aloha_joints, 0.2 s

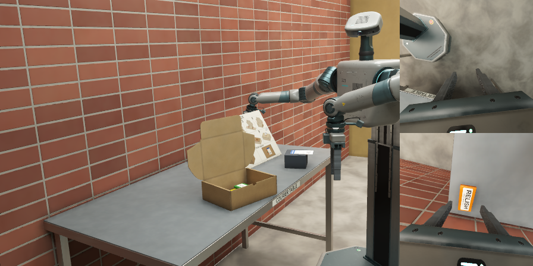R joints 133 115 -128 78 67 -72 19, 298 -896 66, 20 -23 -95, 74 67 0, 87. L joints 110 62 -124 131 86 -72 41, 442 321 144, 0 0 -100, 45 89 0, 60. Torso joints 734. Base. Camera 1325 1564 624, -27 -94 -20, -96 29 -6
[1.918, 1.076, -2.163, 2.294, 1.507, -1.250, 0.716, 0.47, 2.323, 2.001, -2.239, 1.368, 1.178, -1.250, 0.329, 0.68, 0.734, 0.000, 0.000, 0.000]

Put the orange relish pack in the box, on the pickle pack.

[1.919, 1.077, -2.163, 2.294, 1.508, -1.251, 0.715, 0.47, 2.362, 2.000, -2.339, 1.320, 1.182, -1.175, 0.329, 0.68, 0.733, 0.000, 0.000, 0.000]
